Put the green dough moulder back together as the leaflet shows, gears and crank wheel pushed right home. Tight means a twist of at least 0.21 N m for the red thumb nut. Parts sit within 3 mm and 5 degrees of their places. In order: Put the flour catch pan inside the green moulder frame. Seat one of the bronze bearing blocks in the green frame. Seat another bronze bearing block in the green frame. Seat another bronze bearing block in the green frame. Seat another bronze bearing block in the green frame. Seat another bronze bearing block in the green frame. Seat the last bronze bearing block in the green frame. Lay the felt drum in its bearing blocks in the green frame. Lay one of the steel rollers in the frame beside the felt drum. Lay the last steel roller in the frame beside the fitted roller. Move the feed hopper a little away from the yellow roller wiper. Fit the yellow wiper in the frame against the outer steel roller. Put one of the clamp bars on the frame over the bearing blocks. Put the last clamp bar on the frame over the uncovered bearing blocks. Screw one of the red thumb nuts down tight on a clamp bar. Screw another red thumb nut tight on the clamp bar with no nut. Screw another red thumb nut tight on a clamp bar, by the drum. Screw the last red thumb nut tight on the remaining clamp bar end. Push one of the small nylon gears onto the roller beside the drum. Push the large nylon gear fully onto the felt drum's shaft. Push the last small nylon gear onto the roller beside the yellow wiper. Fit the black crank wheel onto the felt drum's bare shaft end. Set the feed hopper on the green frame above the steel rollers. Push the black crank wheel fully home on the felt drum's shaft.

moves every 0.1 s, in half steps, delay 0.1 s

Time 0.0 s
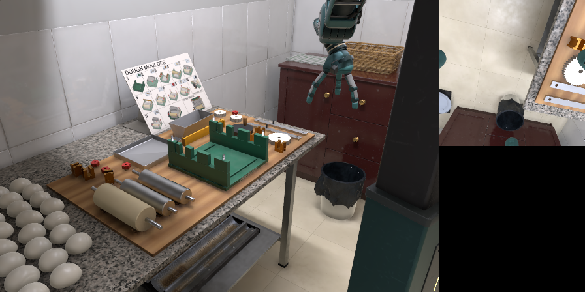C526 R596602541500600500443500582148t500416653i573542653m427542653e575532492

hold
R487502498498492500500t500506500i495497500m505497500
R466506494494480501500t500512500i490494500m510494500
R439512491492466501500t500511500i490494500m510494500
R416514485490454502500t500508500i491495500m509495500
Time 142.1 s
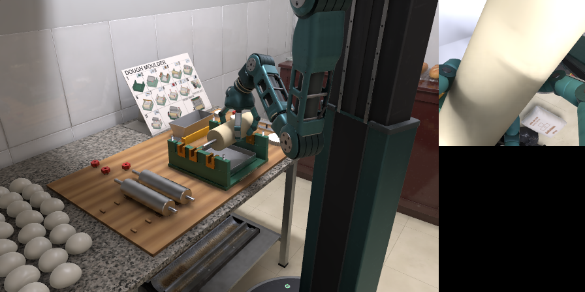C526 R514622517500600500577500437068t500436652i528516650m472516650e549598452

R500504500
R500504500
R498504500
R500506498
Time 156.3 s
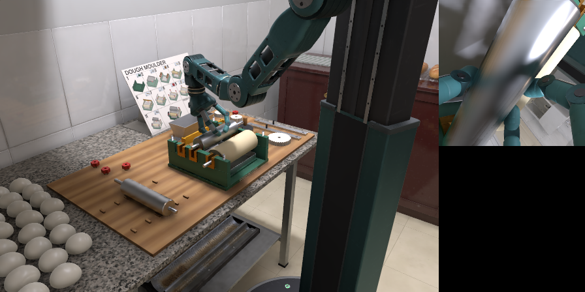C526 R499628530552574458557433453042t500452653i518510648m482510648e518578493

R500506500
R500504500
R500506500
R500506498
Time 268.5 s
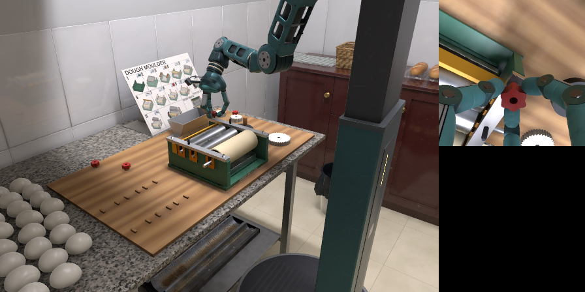C526 R492625569499600500563501577024t500481652i518511651m482511651e542564530

R504502501i482497492m519496492
R502504500i482497492m520496492
Ri481496492m519497492
R502506500i481497492m518497493
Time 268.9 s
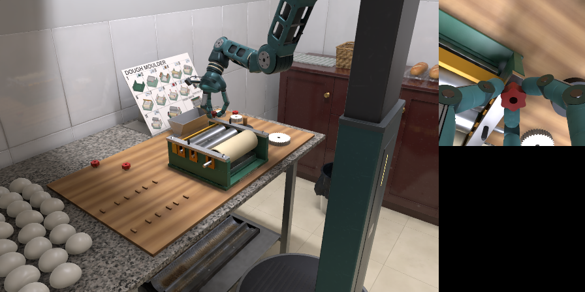C526 R492625569499600500563501577024t500481652i518511651m482511651e542564529

Ri482497492m519497492
R504506501i482497492m518497492
R506504499i482497492m518497493
R506504497i482497492m518497493
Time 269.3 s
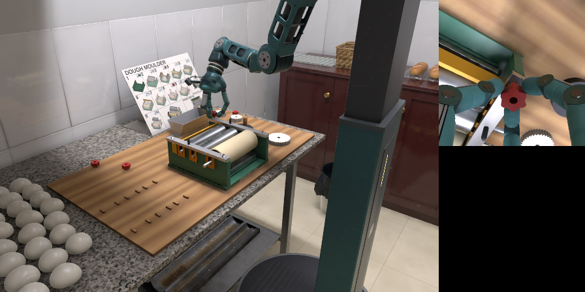C526 R492625569499600500563501577024t500481652i519511651m482510651e542564529

R506502497i481496492m519496492
R506500497i481496492m519496492
Ri481496492m519497492
R504504497i481496492m519497492
R502504498i481496492m519497492
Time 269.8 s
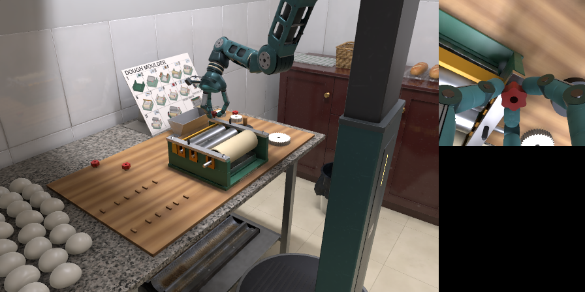C526 R492625569499600500563501577024t500481652i519511651m482510651e542564529

R502506498i481496492m518497492
Ri481496492m518497492
Ri481496492m518497492
R501504494i481496492m518497492
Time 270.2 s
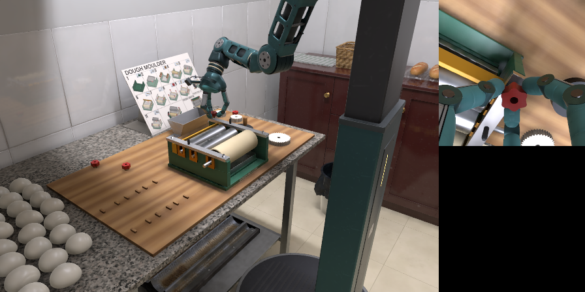C526 R492625569499600500564500577024t500482652i519511651m482510651e542564529

Ri481496492m518497493
R501502494i481496492m519497492
R499500494i481496492m519497492
R499502496i481496492m519497492
